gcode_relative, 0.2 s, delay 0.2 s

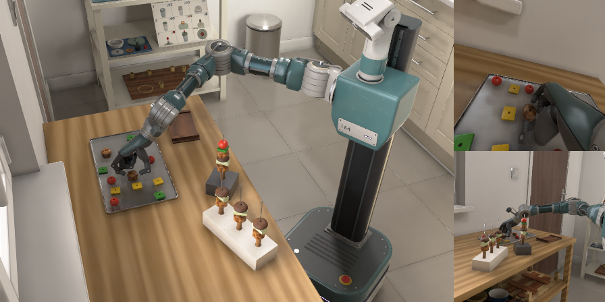R 614 -471 776, 25 23 -94, 68 -73 0, 26, tips 16 19 107, 16 75 108, 6 44 74, -10 40 66, -21 39 60. Base. Camera 1335 469 1820, -61 -48 -63, -63 78 2

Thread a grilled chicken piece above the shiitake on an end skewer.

G91 G1 X0.1 Y0.3 Z-0.9 A0.0 B0.0 C0.0 S25.4
